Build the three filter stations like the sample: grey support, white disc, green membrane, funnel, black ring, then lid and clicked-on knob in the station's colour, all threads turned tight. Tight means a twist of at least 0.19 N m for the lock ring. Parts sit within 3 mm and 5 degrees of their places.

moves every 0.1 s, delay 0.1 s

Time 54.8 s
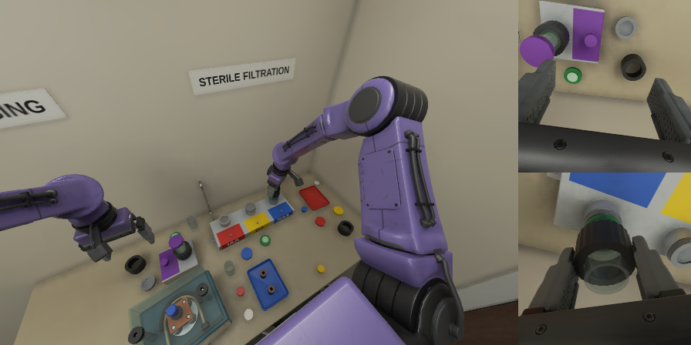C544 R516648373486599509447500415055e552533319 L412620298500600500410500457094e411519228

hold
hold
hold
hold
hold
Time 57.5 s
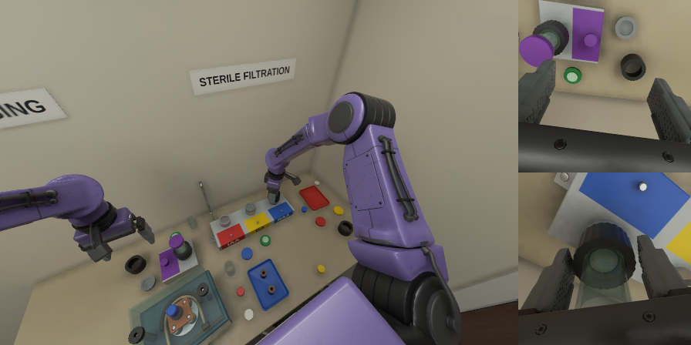C544 R517657373500600500477500403064e548540324 L412620298500600500410500457094e411519228

R500500500500431500500
R499500500500431500500
R499499500500430500500
R500499500501430500500
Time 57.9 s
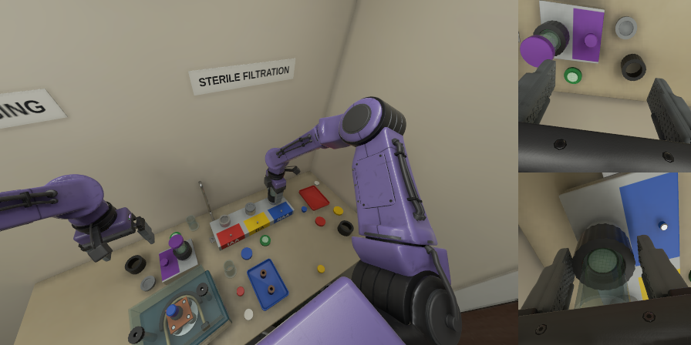C544 R517657373500600499548499412064e556544326 L412620298500600500410500457094e411519228

R501500500501430500500
R501500500500431500500
R500500500500438500484e522518503
R500500501500474500500
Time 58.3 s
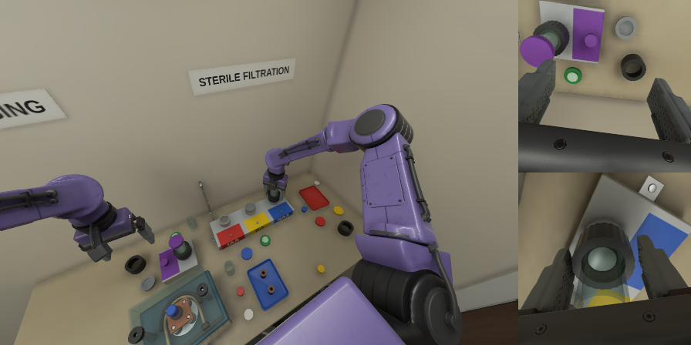C544 R517657373500600500595499468064e563549327 L412620298500600500410500457094e411519228

R501500500500516500500
R500500500500502500500
hold
hold
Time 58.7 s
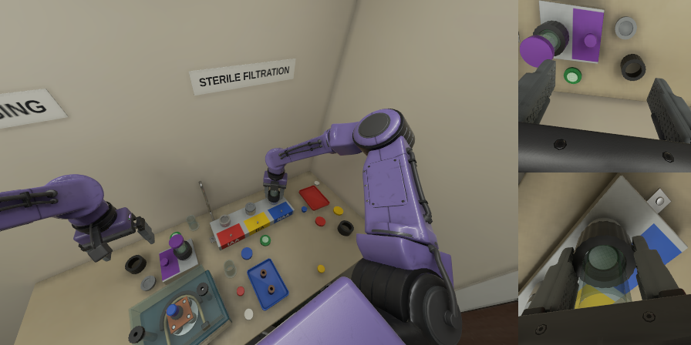C544 R517657373500600499598499482055e565551328 L412620298500600500410500457094e411519228

hold
hold
R500500500500523500500
R500500500500546500500
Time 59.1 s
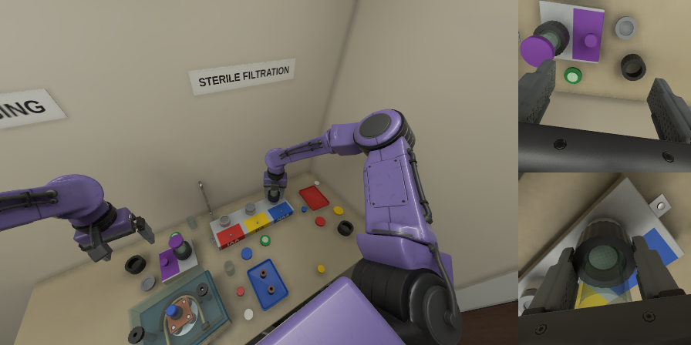C544 R517657372500600500600500493055e566551328 L412620298500600500410500457094e411519228

R500500500500566500500
R500500500500575500500
R500500500500577500500
R501500500500578500500
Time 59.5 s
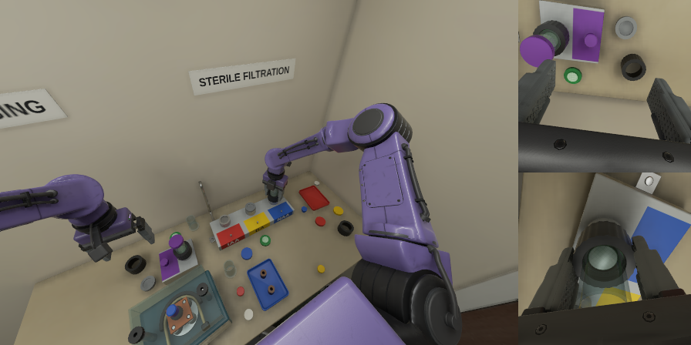C544 R517657372500600499587500450055e561547327 L412620298500600500410500457094e411519228

R501500500500578500500
R501500500500578500500
R501500499500578500500
R501500499500577500500
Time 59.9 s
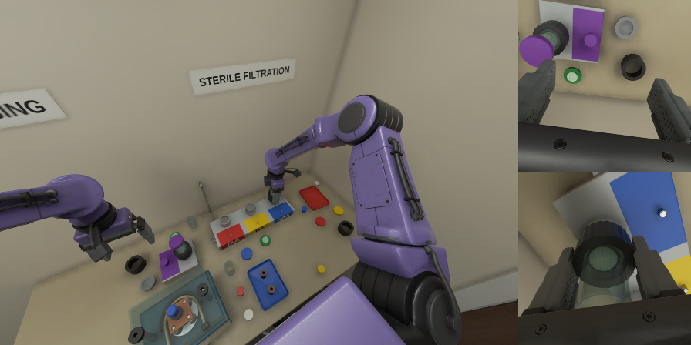C544 R517657373499600500511500401055e551542325 L412620298500600500410500457094e411518228

R501500499500577500500
R501500498500577500500
R501500498500578500500
R501500498500574500500
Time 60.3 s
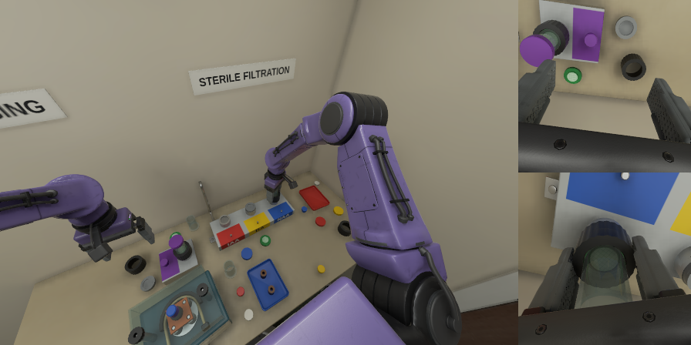C544 R517657373499600500435500424055e541539322 L412620298500600500410500457094e411518228

R501500498500555500500
hold
hold
hold
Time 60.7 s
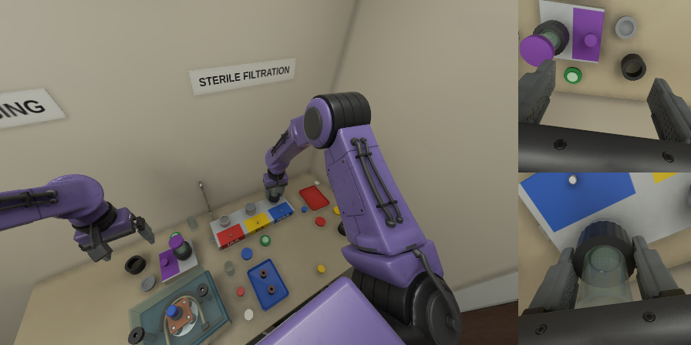C544 R517657373500600501403500477055e533538320 L412620298500600500410500457094e411518228

R501500497500501500500
hold
R500500497500503500500
R500500497500522500500
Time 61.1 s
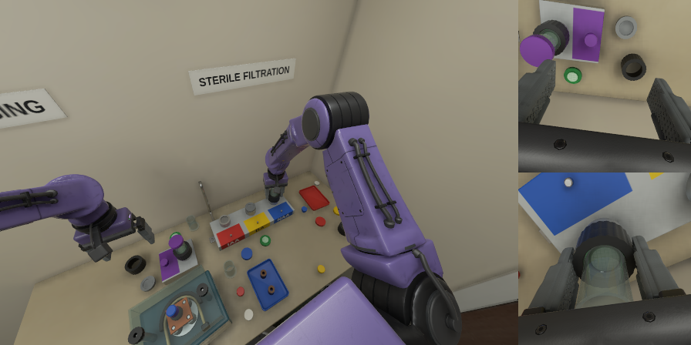C544 R517657373500600501401500484055e533538320 L412620298500600500410500457094e411518228

R500500497499545500500
R500500497499564500500
R500501497499573500500
R500501497500576500500
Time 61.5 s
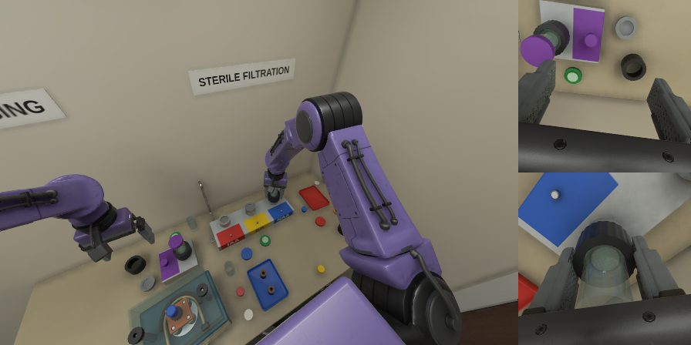C544 R517657373500600501402500519055e529538319 L412620298500600500410500457094e411518228

R500501497500577500500
R500501497500577500500
R500501497500578500500
R499501498500578500500
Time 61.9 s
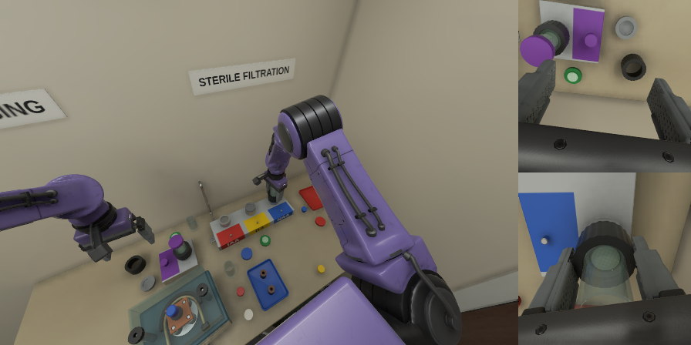C544 R517657373501600501447500585055e520540316 L412620298500600500410500457094e411519228

R499501498500574500500
R499501498500555500500
hold
hold
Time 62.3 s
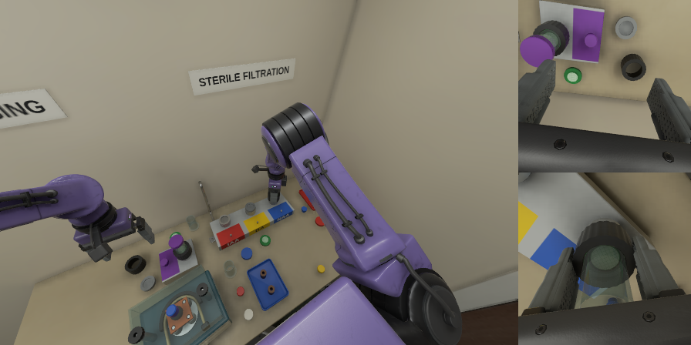C544 R517657373501600500522500598055e513542314 L412620298500600500410500457094e411519228

hold
hold
hold
R499500499500478500510
